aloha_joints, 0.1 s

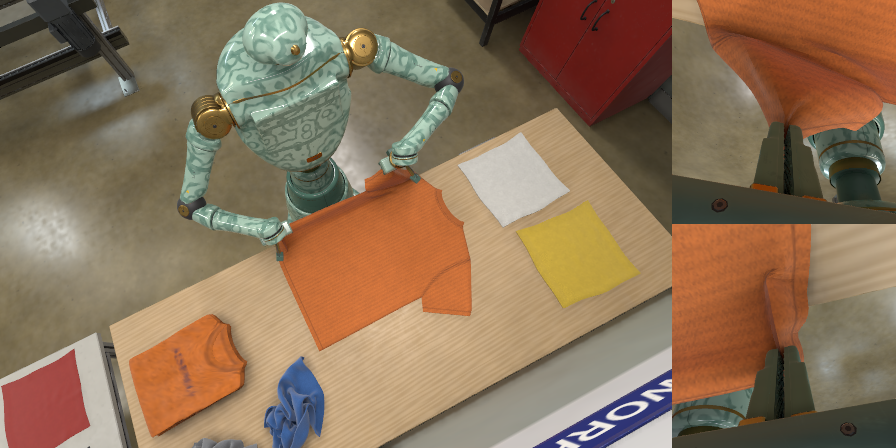R joints 24 44 -46 113 106 -132 100, 289 -241 876, -31 -1 -95, -1 -100 1, 3. L joints 54 54 -70 122 125 -124 108, 287 233 970, -34 1 -94, -1 -100 -1, 3. Torso joints 418. Base. Camera 857 -149 2189, -36 8 -93, 45 89 -9
[0.947, 0.944, -1.228, 2.136, 2.182, -2.161, 1.890, 0.03, 0.419, 0.764, -0.807, 1.966, 1.854, -2.306, 1.737, 0.03, 0.418, 0.000, 0.000, 0.000]

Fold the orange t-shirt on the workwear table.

[0.948, 0.942, -1.229, 2.133, 2.183, -2.163, 1.890, 0.00, 0.420, 0.763, -0.807, 1.962, 1.854, -2.307, 1.736, 0.01, 0.418, 0.002, 0.000, 0.000]
